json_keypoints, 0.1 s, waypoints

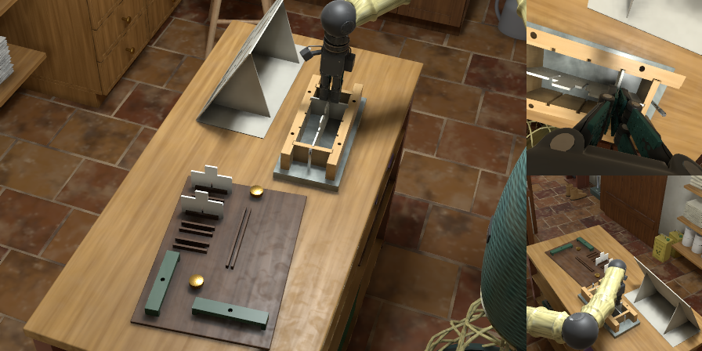R 639 -374 110, 1 1 -100, 2 -100 0, 3. Camera 345 1178 1415, 20 -67 -72, -95 -31 2
{"arm": {"points": [638.2, -374.2, 229.8, 639.3, -362.1, 109.9, 639.7, -385.0, 109.8]}}

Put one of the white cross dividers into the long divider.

{"arm": {"points": [638.1, -373.1, 218.8, 638.9, -363.0, 98.8, 639.3, -383.0, 98.8]}}
